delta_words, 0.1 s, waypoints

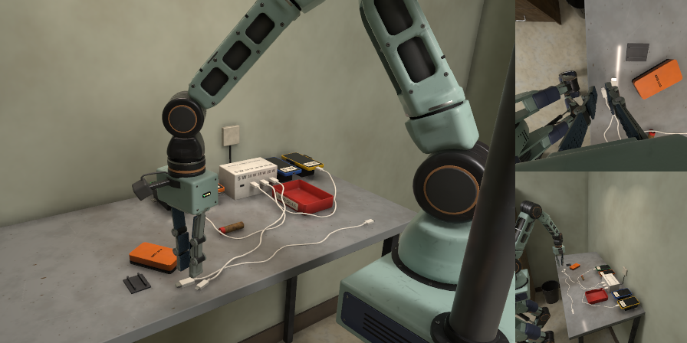R -114 443 676, 0 100 0, -77 0 63, 21. Base. Camera 1316, 1 36 93, 100 -3 0

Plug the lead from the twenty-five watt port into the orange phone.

R left 2 down 8 near 5 ccw 2 open 1 B500500500
